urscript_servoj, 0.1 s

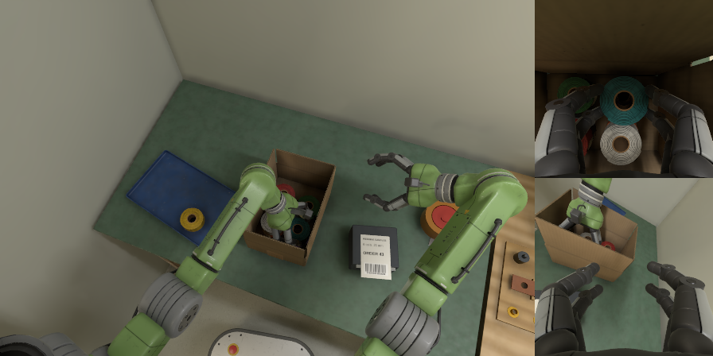R joints 31 9 72 27 115 -142 33, 578 -260 1114, 26 79 -56, 90 0 43, 66, tips 19 -41 147, 18 41 147, -18 41 147, -18 -41 146. L joints -24 -4 73 29 59 -114 52, 488 -87 935, -8 -36 -93, -98 21 0, 56, tips 18 36 146, 18 -36 146, -18 -34 146, -18 35 146. Torso joints 767. Base. Camera 189 -119 1901, 41 13 -90, 16 -98 -6
servoj([0.5430, 0.1622, 1.2527, 0.4655, 2.0100, -2.4804, 0.5750]) # right
rq_move(121) # right
set_thumb([0.019, -0.041, 0.147]) # right
set_index([0.018, 0.041, 0.147]) # right
set_middle([-0.018, 0.041, 0.147]) # right
set_ring([-0.018, -0.041, 0.146]) # right
servoj([-0.4236, -0.0664, 1.2788, 0.5054, 1.0323, -1.9950, 0.9070]) # left
rq_move(141) # left
set_thumb([0.018, 0.036, 0.146]) # left
set_index([0.018, -0.036, 0.146]) # left
set_middle([-0.018, -0.034, 0.146]) # left
set_ring([-0.018, 0.035, 0.146]) # left
set_torso([0.767])
set_base([0.000, 0.000, 0.0000])

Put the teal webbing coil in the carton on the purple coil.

servoj([0.5431, 0.1640, 1.2509, 0.4643, 2.0102, -2.4804, 0.5744]) # right
set_thumb([0.019, -0.042, 0.147]) # right
servoj([-0.4216, -0.0732, 1.2396, 0.5203, 1.0061, -1.9408, 0.8717]) # left
rq_move(172) # left
set_thumb([0.018, 0.025, 0.144]) # left
set_index([0.018, -0.021, 0.143]) # left
set_middle([-0.018, -0.020, 0.143]) # left
set_ring([-0.018, 0.021, 0.143]) # left
set_base([0.000, 0.000, -0.0004])
